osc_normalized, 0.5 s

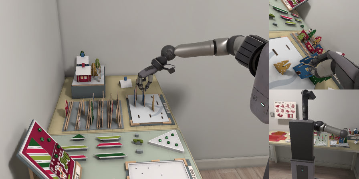R 383 -479 88, 9 0 -100, 99 8 9, 0, tips 13 34 104, 21 44 105, 7 43 105, -8 36 47. Base. Camera 550 622 614, -10 -90 -43, -99 11 1

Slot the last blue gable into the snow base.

[0.005, -0.002, 0.085, 0.000, 0.000, 0.000, 0.77, -0.002, -0.127, 0.037, 0.010, 0.072, 0.013, 0.021, 0.092, 0.024, 0.000, -0.003, 0.006, 0.000, 0.000, 0.000]
